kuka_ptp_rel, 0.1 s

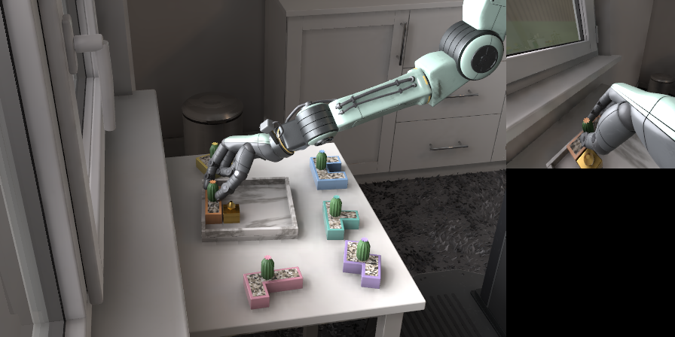R joints -5 7 69 -45 -36 116, 686 -11 67, 61 26 -75, 38 -93 -1, 15, tips 19 33 148, 20 80 150, 8 54 76, -13 52 67. Torso joints 753. Base. Camera 819 1171 851, -15 -84 -53, -98 18 0

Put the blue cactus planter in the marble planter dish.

GRIP(16.3)
SET_middle({middle_x 0.0, middle_y -1.0, middle_z 3.7})
SET_ring({ring_x 0.0, ring_y -1.1, ring_z 3.2})
